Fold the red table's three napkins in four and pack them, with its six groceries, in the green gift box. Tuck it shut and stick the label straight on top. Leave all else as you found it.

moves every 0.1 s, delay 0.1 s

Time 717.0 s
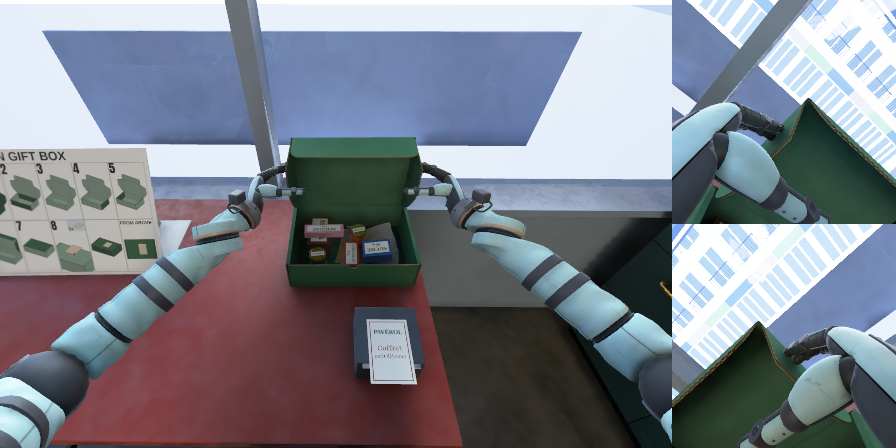C545 R542596381408500540540500592081t512490603i517587604m503590605e604596276 L477596380591500541541500409081t512511603i518411604m503409605e407602279 E500539

R500498495500491500500i500491502 L500498496500509500500m500503500
R499497495500492500500i500491502 L500497496500509500500i500501500
R499497495500492500500 L500497495501508500500m501505501
R499498496501492500500i501493501m501499500 L501497495501508500500
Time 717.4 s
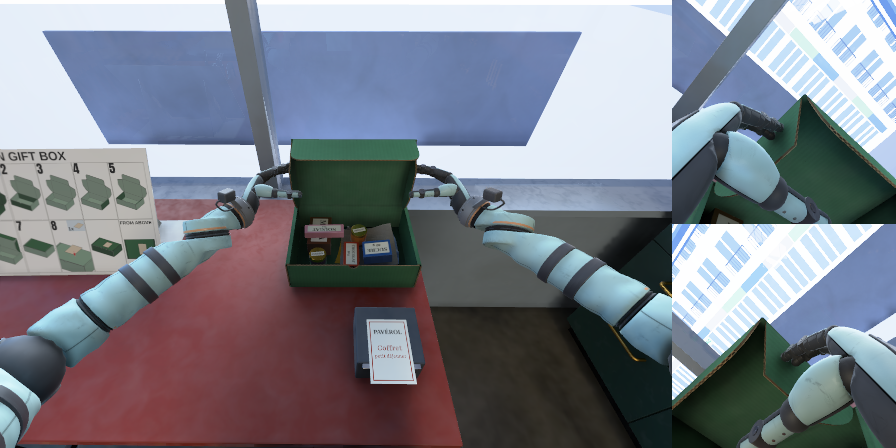C545 R543596379404500528528500596081t512489603i517581606m503589606e608587278 L476596379596500529529500404081t512511603i518410604m503408604e402596281 E500539

R499498496501493499500i501495501 L501498496500507500500m501506501
R499497497500494499500 L501498497500507500500
R498497498500494500500 L500497498500506500500m501508502
R498498499500495500500i500499500m501500500 L501497498500505500500
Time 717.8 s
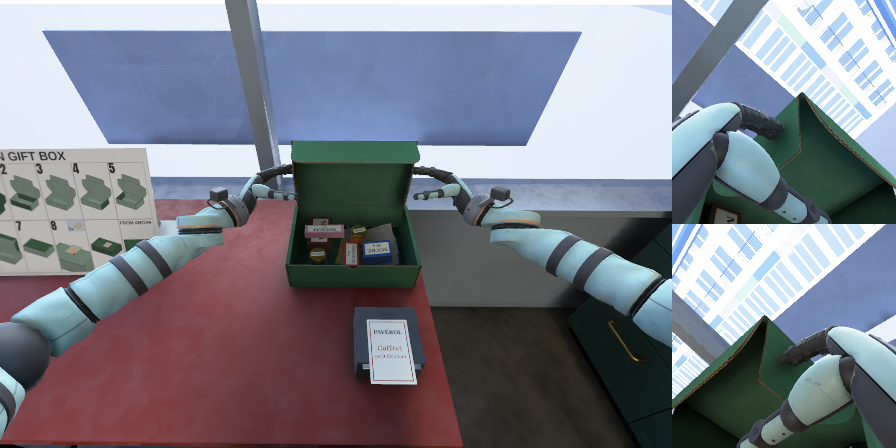C545 R543596378402500520520500598081t512489603i518578607m503588605e609581280 L476596377598500521521500402081t512511603i518411604m503408604e400591283 E500539

R498498499 Lm502507502
R498498498501498500500i500507499 L502498499501502500500m501507501
Ri500511498 Lm501506501
Ri500512497
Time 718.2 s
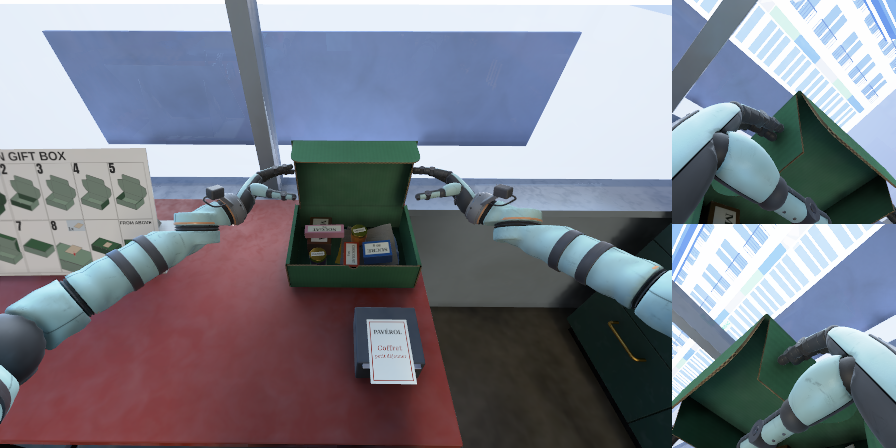C545 R544596378401500515515500599081t512489603i518577607m504590605e609580282 L475596377599500516516500401081t512511603i518411604m504411605e400589284 E500539

L502498498
Rm500498501
Lm500504501
Lm500503501
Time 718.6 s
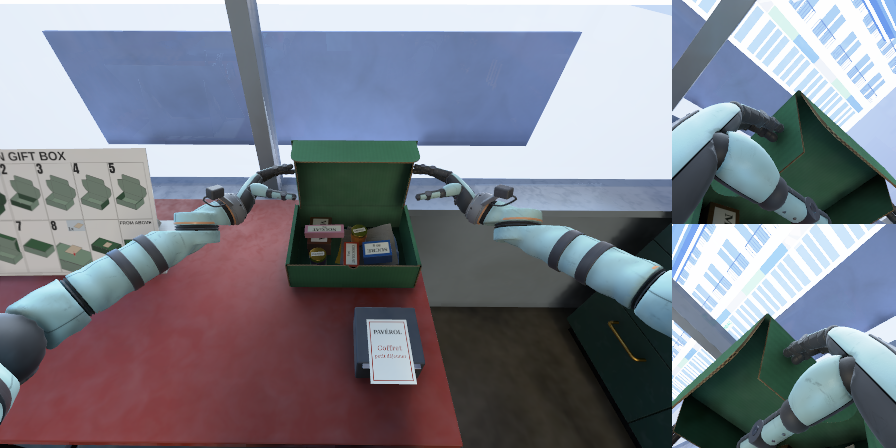C545 R544596378401500514514500599081t512489603i518589604m504591605e609580282 L475596377599500516516500401081t512511603i518411604m504412605e399589284 E500539

hold
Lm500502501
hold
R497499496500500499500m500497501 L501499496
R497500493 L501500493500501501500
R498501490500499499500m499496501 L501502490m499502500
R498502488 L501503487500500501500
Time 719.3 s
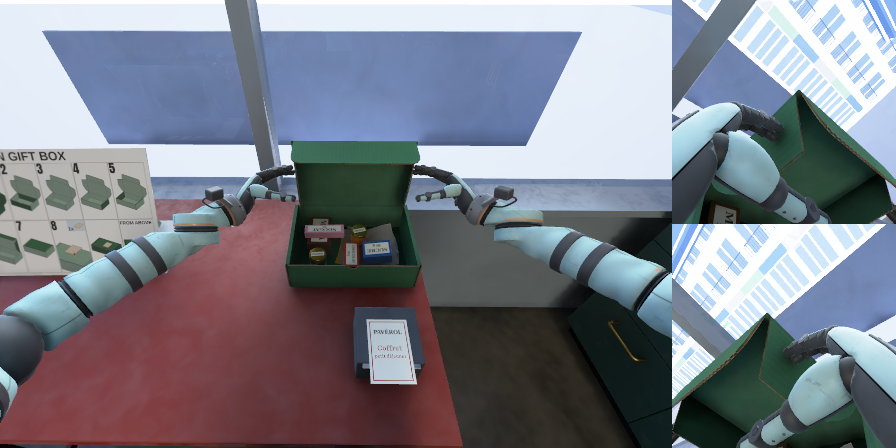C545 R544596377401501515515500599081t512489603i518589604m504591605e610580281 L475596376599500516516500401081t512511603i518411604m504411606e399589284 E500539

R498503487500499498500 L501504487500500502500m499502500
R498504486 L500504487m499501500
R499505487500499498500 L500505487500501502500
R499505488m500497500 L500505488
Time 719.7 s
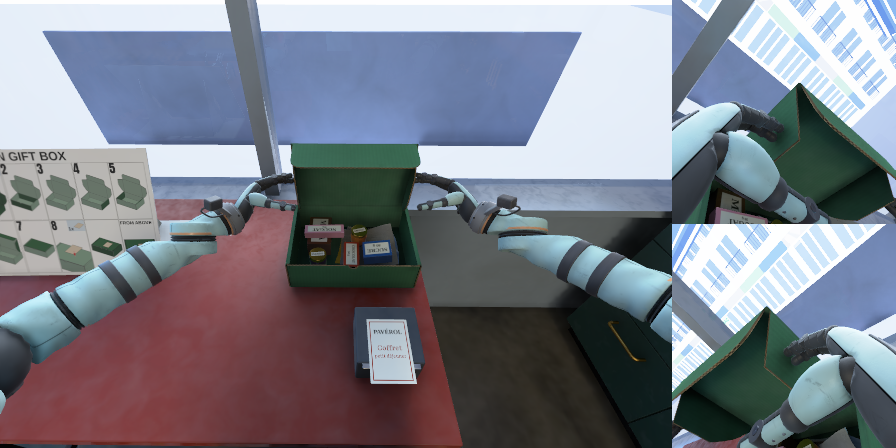C545 R544598372401503514514500599081t512489603i518589604m503589606e612581277 L475598371599503516516500401081t512511603i518411604m503411605e396591280 E500539

R499505488500500498500 L499506489499500501500
R500506488 L499505489499500502500m500501500
R500506489500499499500m500499500 L500506488
R499506489500499499500 L500507489500500501500
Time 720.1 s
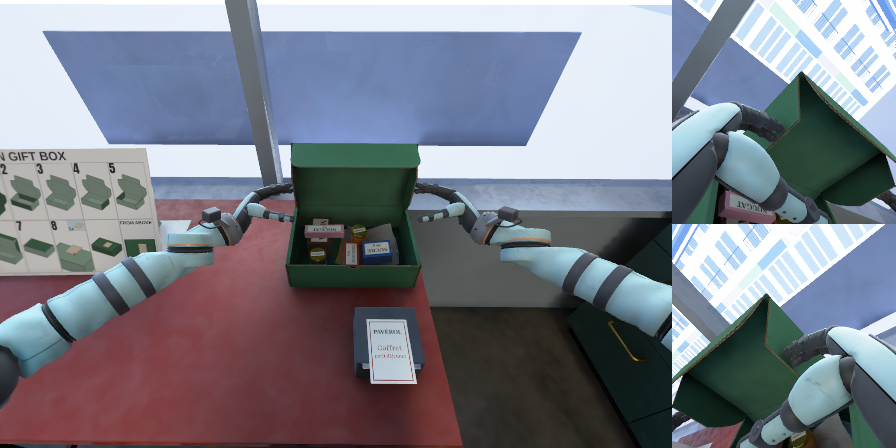C545 R544602367401506515515500599081t512489603i518589604m503588606e615582274 L475601367599506516516500401081t512511603i518411604m503411605e394592277 E500539

R499506489500500498500m500501500 L500507490500500502500m500499500
R500507489500500498500m500502500 L500507490
R500508490500500498500 L500507490500501501500
R500508491 L500508490500501502500
